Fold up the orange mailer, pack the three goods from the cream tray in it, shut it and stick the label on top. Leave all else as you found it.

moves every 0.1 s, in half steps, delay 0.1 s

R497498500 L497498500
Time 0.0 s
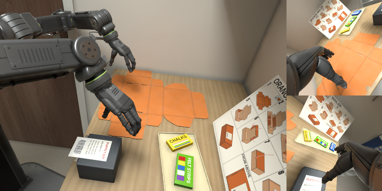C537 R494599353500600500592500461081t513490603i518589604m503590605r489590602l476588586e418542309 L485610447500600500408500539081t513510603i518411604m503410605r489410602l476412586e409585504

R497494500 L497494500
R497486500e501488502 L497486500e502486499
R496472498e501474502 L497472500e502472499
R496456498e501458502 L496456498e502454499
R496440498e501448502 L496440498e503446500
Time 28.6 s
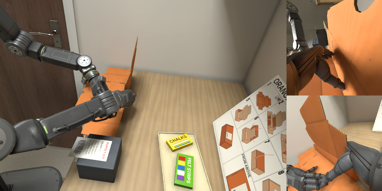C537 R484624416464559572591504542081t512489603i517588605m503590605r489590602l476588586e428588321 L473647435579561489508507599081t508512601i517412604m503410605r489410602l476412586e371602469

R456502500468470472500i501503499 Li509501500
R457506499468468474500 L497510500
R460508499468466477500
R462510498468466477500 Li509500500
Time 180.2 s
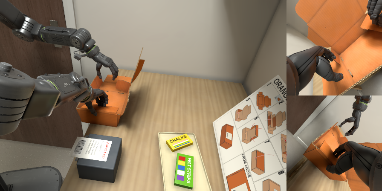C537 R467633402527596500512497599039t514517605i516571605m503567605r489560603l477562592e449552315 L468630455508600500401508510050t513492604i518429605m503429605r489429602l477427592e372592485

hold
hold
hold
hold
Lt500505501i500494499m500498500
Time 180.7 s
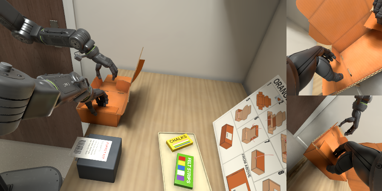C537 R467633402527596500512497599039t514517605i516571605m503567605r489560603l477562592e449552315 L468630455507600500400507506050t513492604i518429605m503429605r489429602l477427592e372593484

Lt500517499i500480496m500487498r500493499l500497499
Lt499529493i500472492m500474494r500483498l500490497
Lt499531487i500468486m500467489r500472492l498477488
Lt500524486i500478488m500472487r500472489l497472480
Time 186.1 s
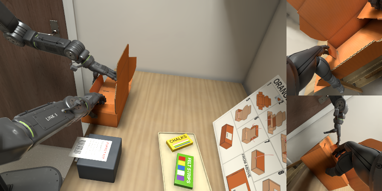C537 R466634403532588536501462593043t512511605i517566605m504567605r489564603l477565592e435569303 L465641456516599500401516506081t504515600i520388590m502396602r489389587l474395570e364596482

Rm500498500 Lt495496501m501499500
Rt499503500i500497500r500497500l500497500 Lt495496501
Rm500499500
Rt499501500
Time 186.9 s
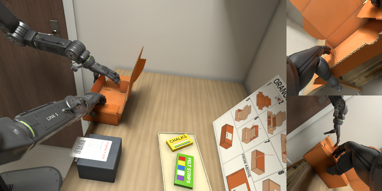C537 R466633403532588536501462593040t512513605i518565606m504565605r489560603l477562592e435569303 L465641456515599500401515506081t501512600i519393594m503396601r489391589l475397573e365596482

Lm500494491l499497496
Lr500497497
Lt501503498m500497497
hold
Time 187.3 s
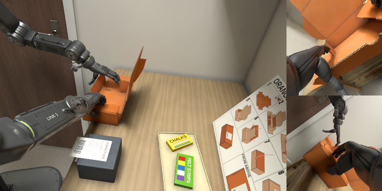C537 R466633403532588536501462593040t512513605i518565606m504565605r489560603l477562592e435569303 L465641456515599500401515506081t513530589i518391590m503391592r489389588l475397572e365596482

hold
hold
L497486500
Ri500499499 L497474500
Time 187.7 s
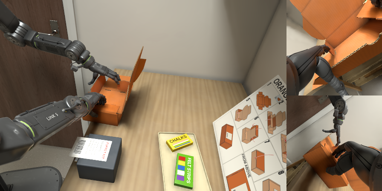C537 R466633403532588536501462593040t512513605i518565606m504565605r489560603l477562592e435569303 L465641456515599500401515506081t513531589i518390590m503390591r489389588l475396572e365596482

Rt500501500i500499500 L496462501
L497460500
L510462497496504508500
L526466494490508516500
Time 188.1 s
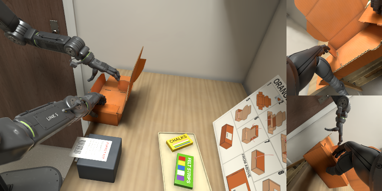C537 R466633403532588536501462593040t512513605i517566606m504565605r489560603l477562592e435569303 L465635456514599499401514506081t513531589i518390590m503390591r489389588l475396571e365595484

L540468492486512524500
L545468491486514527500
L546468490486514527500
L544470490486514527500
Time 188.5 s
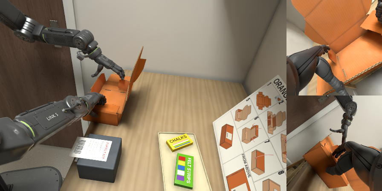C537 R466633403532588536501462593040t513513605i517566606m504565605r489560603l477562592e435569303 L471631454500600492401501512081t513531589i518390590m503390591r489389588l474396571e377591485

L530476493490510519500
hold
hold
L500496500
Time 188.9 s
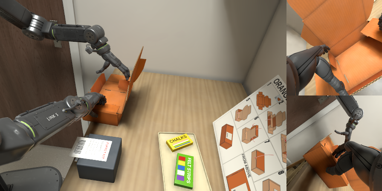C537 R466633403532588536501462593040t513513605i517566606m504565605r489560603l477562592e435569302 L475628453491599487402494517081t513531589i518390590m503390591r489389588l474396571e384588485

hold
hold
L494510499
L492518499
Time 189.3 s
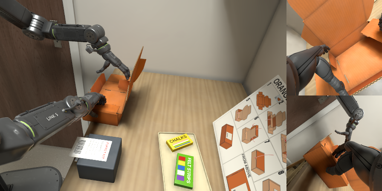C537 R466633403532588536501462593040t513513605i517566606m504565605r489560603l477562592e435569303 L475628453491599487402494517081t513531589i518390590m503390591r489389588l474396571e384588485

L492524499
L493522501
L493518501
L488514502
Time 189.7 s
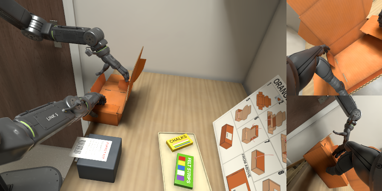C537 R466633403532588536501462593040t513513605i517566606m504565605r489560603l477562592e435569303 L474632453491599487402494517081t513531589i518390590m503390591r489389588l474396571e383589484

L486512502
L481512503
L481514503499502498500
L483514501500502497500
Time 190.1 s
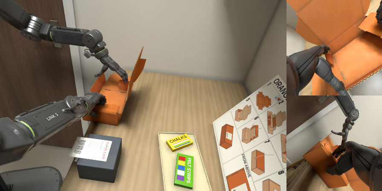C537 R466633403532588536501462593040t513513605i517566606m504565605r489560603l477562592e435569303 L472634454492599487402494517081t513531589i518390590m503390591r489389587l474396571e381590485

L487510500
hold
hold
L497500500
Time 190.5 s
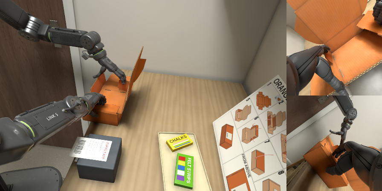C537 R466633403532588536501462593040t513513605i517566606m504565605r489560603l477562592e435569303 L471635454493599488402495518081t513531589i518390590m504389591r489389587l474396571e379590485

Lm500499499r501501501
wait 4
L498500501
Lm499500500
hold
Lm499501501
hold
hold
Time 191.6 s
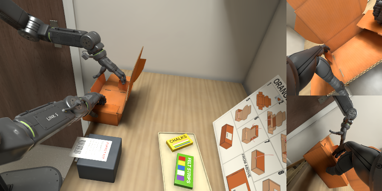C537 R466633403532588536501462593040t513513605i517566606m504565605r489560603l477562592e435569303 L471636454493599488402495518081t513531589i518390590m504389591r489389588l474396571e379590485

L509492498500498513500r501501500
L517486496503498526500
L520490496503498526500
L513498497504500520500
R499500498 L502508499
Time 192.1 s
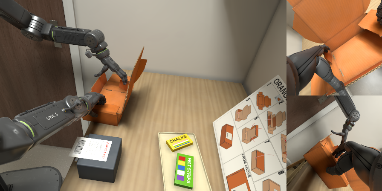C537 R466633403532588536501462593040t513513605i517566606m504565605r489560603l477562592e435569303 L473634454483598489403485517081t513531589i518390590m504390591r489389587l474396571e386588483

L493512501
L486516502500500500500r502501501
L481518503500500497500m498499500r503501501
Lm497499500r503501502
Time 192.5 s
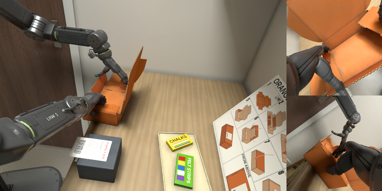C537 R466633403532588536501462593040t513513605i517566606m504565605r489560603l477562592e435569302 L472636454480597489403482517081t513531589i518390590m505390591r489388587l474396571e386589483

Lm497499499r503502502
L494504499
hold
Lr503504503
